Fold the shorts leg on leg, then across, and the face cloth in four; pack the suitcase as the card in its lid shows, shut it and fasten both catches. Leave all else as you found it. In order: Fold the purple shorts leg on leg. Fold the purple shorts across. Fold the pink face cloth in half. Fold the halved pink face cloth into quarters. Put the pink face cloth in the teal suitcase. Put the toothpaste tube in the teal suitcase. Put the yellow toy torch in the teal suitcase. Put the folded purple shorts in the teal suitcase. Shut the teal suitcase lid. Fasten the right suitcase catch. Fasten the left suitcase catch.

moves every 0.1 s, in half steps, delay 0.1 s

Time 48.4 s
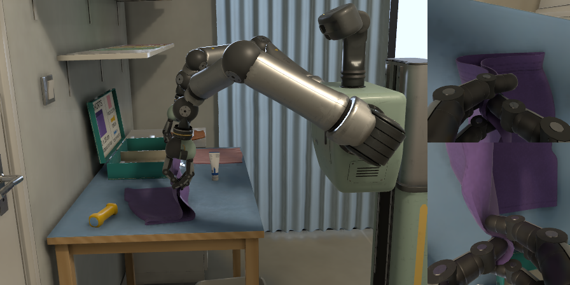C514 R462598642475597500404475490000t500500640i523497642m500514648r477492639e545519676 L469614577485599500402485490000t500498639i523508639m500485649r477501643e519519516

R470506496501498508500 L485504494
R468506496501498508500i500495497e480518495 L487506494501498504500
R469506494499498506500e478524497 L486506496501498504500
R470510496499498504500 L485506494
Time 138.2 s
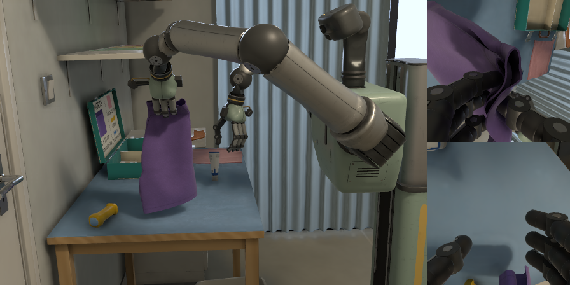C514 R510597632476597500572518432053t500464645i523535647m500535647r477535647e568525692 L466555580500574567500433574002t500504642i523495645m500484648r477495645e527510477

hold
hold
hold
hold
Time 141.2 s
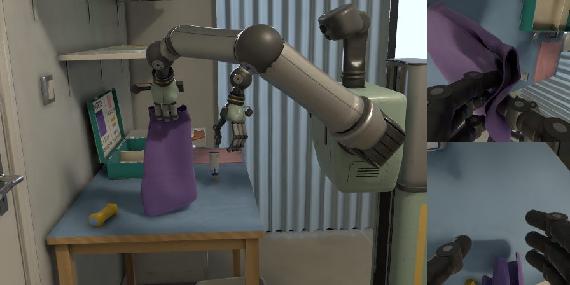C514 R510597632476597500572518432053t500464645i523535647m500535647r477535647e568525692 L466561585500578563500437578002t500504642i523495645m500484648r477495645e525510484

L504522499496500501500
L503522492494500499500
L504524486494500499500
L504522484496500499500
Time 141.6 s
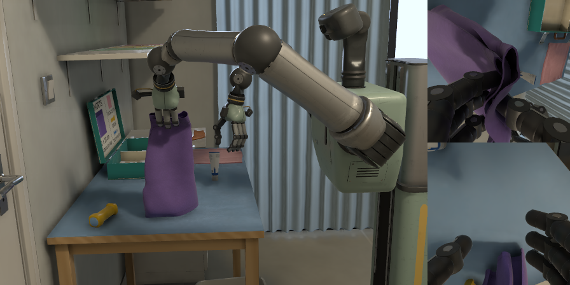C514 R510597632476597500572518432053t500464645i523535647m500535647r477535647e568525692 L466566585500580560500440580002t500504642i523495645m500484648r477495645e524511485

L505518480496500499500
L503516474494500501500
L502514470494500501500
L502514470
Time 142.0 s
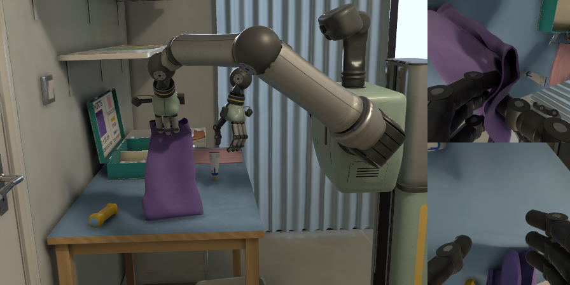C514 R510597632476597500572518432053t500464645i523535647m500535647r477535647e568525692 L466570581500582557500443582002t500504642i523495645m500484648r477496644e524511483

L502516470496500499500
L502518470494500499500
L504518472494500501500
L503520474494500501500
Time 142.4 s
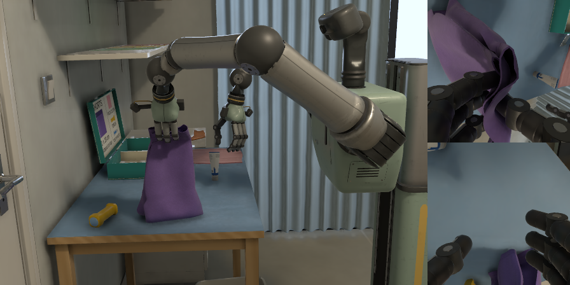C514 R510597632476597500572518432053t500464645i523535647m500535647r477535647e568525692 L466574575500584554500446584002t500504642i523495645m500484648r477496644e525511481

L503520474494500499500
L503520476494500499500
L503522476494500501500
L503522474494500501500
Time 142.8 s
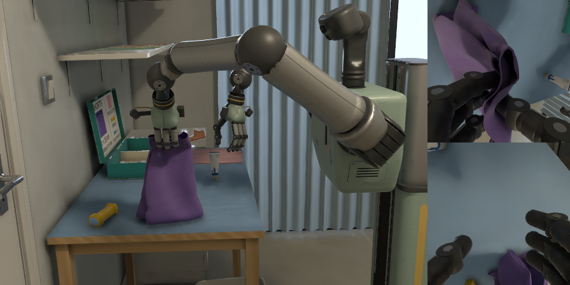C514 R510597632476597500572518432053t500464645i523535647m500535647r477535647e568525692 L466579570500587550500450587002t500504642i523495645m500484648r477496644e526511479

L503520474494500499500i500504499
L501520476494500499500
L501520478494500501500t500491496
L503520476494500501500
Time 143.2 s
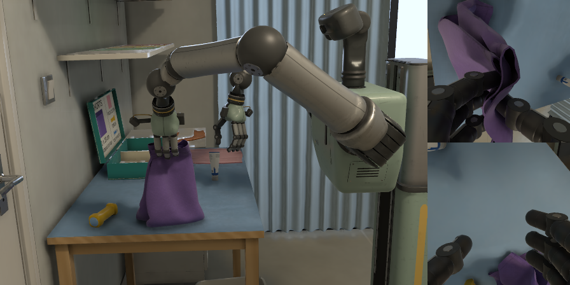C514 R510597632476597500572518432053t500464645i523535647m500535647r477535647e568525692 L466585565500589545500455589002t500504642i523496645m500484648r477496644e526511478

L503520476494500501500r500504499
L503520476494500499500
L503520476492500499500
L503518478t500491495
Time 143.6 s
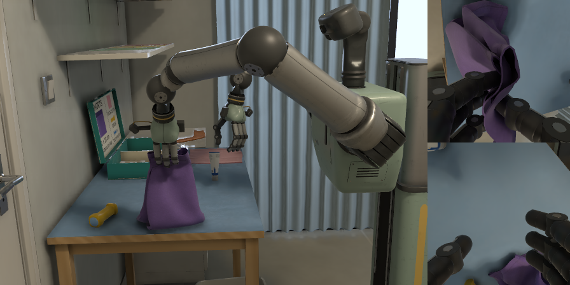C514 R510597632476597500572518432053t500464645i523535647m500535647r477535647e568525692 L466590560500591541500459591002t500503642i523496645m500484648r477497645e526511477

L503518480494500501500
L503518480494500501500
L503516480494500501500m500515495
L502516482494500499500
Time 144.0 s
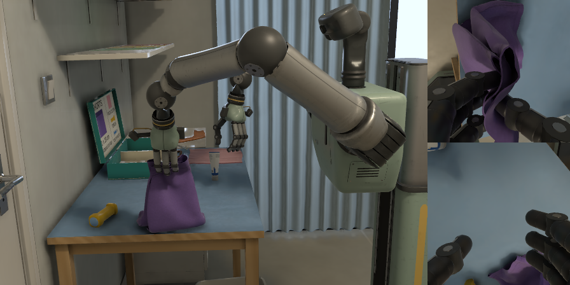C514 R510597632476597500572518432053t500464645i523535647m500535647r477535647e568525692 L466594556500593537500463593002t500503642i523496645m500484648r477497645e526511477

L502516484494500499500
L502516484494500501500
L502514486494500501500
L502514488494500499500e498494516
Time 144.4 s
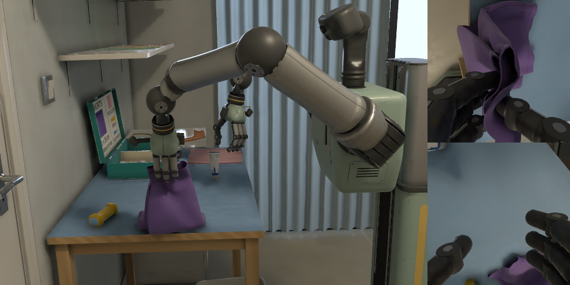C514 R510597632476597500572518432053t500464645i523535647m500535647r477535647e568525692 L466598552499595533500467595001t500503642i523496645m500484649r477497644e525512478

L502514488494500499500e498496516
L503510490494500501500e495504509
L503510490494500501500e491508505
hold
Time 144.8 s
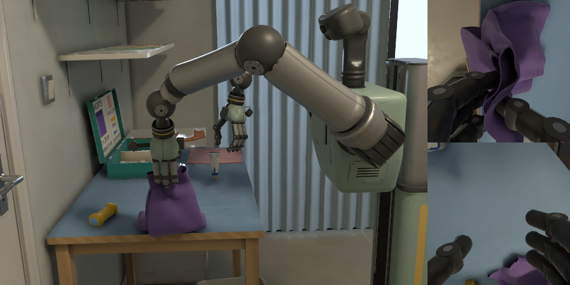C514 R510597632476597500572518432053t500464645i523535647m500535647r477535647e568525692 L466601551500596529500471596001t500503642i523496645m500484649r477497644e525511480

hold
hold
L502498498
hold
hold
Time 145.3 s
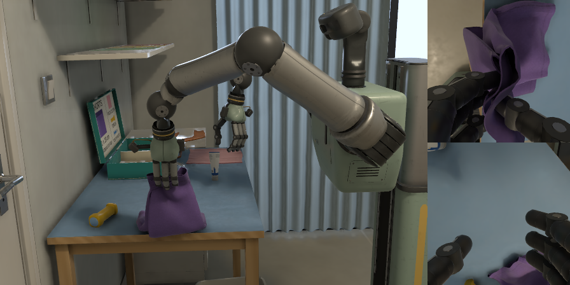C514 R510597632476597500572518432053t500464645i523535647m500535647r477535647e568525692 L466602550500596527500473596001t500503642i523496645m500484649r477497644e525511480

hold
R493500491500496500500t500501500
R482500481502492500500t500502500i500498500m500498500r500498500
R477502477502490498500t500504499
R475502474502490498500t500502500
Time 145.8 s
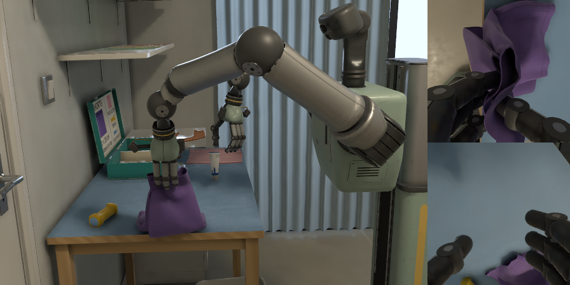C514 R507597630476597500574518435051t500465645i523534647m500534647r477534647e566523690 L466602550499596527500473596001t500503642i523496645m500484649r477497644e525511480

R473502472502490498500t500504499i500498499m500498499r500498499
R473504472502488498500t500501500i500498500m500498500r500498500
R470506470502488498500
R468506469502488498500i500499500r500499500
